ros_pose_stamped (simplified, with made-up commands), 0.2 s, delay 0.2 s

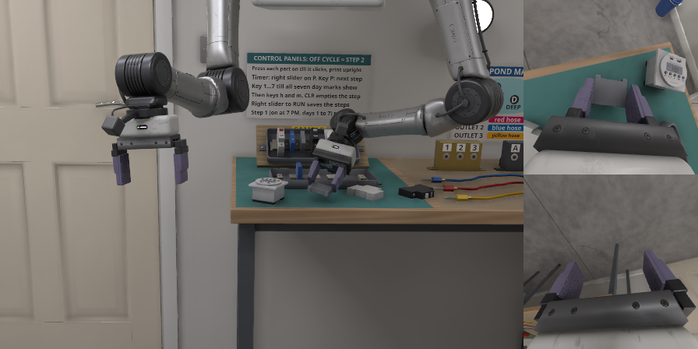R 515 -218 140, 8 9 -99, 5 -100 -9, 94. L 73 34 42, 70 -26 -67, -21 -97 15, 50. Base. Camera 1403 165 377, -95 -20 -24, -21 98 2
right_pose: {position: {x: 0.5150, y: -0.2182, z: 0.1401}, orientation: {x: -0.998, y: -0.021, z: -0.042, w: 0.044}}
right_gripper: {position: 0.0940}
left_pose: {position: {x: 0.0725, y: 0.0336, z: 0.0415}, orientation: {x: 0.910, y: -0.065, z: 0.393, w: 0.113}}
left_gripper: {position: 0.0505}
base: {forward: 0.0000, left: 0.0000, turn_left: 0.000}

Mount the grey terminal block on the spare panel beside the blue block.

right_pose: {position: {x: 0.5151, y: -0.2182, z: 0.1401}, orientation: {x: -0.998, y: -0.021, z: -0.042, w: 0.044}}
left_pose: {position: {x: 0.0381, y: 0.0260, z: 0.0684}, orientation: {x: 0.917, y: 0.136, z: 0.292, w: 0.236}}
left_gripper: {position: 0.0405}
